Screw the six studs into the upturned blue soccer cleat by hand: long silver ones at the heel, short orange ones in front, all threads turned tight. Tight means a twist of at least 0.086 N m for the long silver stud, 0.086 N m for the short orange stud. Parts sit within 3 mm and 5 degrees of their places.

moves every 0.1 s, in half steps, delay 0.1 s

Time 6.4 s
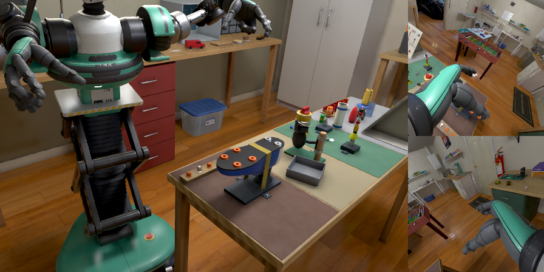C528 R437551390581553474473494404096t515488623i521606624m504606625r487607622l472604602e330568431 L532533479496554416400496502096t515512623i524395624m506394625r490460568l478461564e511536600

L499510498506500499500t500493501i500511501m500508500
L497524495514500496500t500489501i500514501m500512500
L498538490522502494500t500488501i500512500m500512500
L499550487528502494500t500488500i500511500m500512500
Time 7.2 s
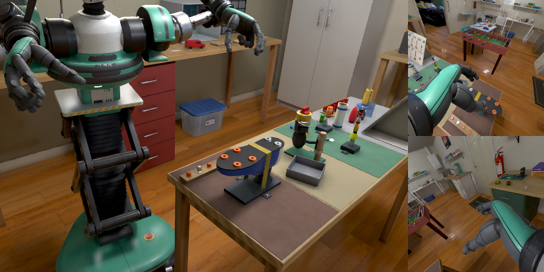C528 R437551390581553474473494404096t515488623i521606624m504606625r487607622l472604602e330568431 L532549476498575434400502504058t515491624i524419626m506416625r490460566l479461560e520537591

L502586499539506493500t500490500i500506500m500510500
L504592505540506495500t500492500i500504500m500505500
L509602509538504496500t500497500m500503500
L512606516536502497500i500502500
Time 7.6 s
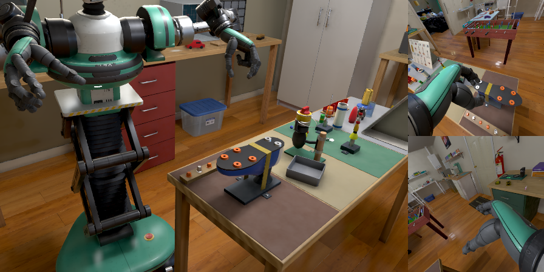C528 R437551390581553474473494404096t515488623i521606624m504606625r487607622l472604602e330568431 L532570477500592460401504510034t515478625i524429626m506429625r490460566l479461560e530549579

L511608524530500499500t500493499i499505499m500506499r500500498l500499498
L512606530528498503500t500499500i500500499m500501500r500500499l500499500
L511606533525496502500i500499500
L510606535522496501500r500500501l500500501
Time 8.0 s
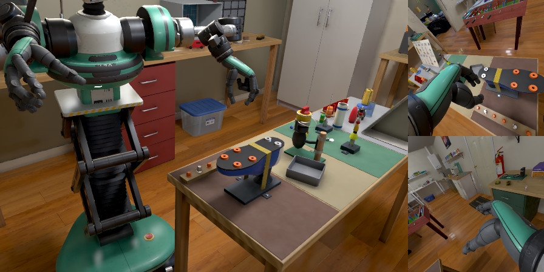C528 R437551390581553474473494404096t515488623i521606624m504606625r487607622l472604602e330568431 L534590482500598479401502511026t515474624i523433625m506433625r490460565l479461559e530551578

L504606538518494501500
L499604540516494501500
L489600538513494500500
L485592534511496499500
